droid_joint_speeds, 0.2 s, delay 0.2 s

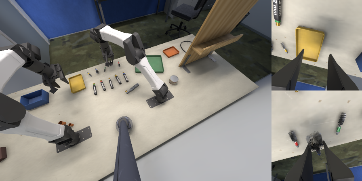R joints 27 50 45 75 98 35, 487 -80 63, 22 -4 -98, 15 99 -1, 27. L joints 5 8 95 66 85 7, 369 252 126, 19 -10 -98, -1 99 -10, 54. Camera -102 -28 626, 42 -20 -88, -43 -90 0

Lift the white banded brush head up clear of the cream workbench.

[0.08, -0.57, 0.79, -0.05, -0.11, 0.65, 0.70, 0.28, -0.65, 0.85, -0.78, -0.27, 0.72, 0.28]
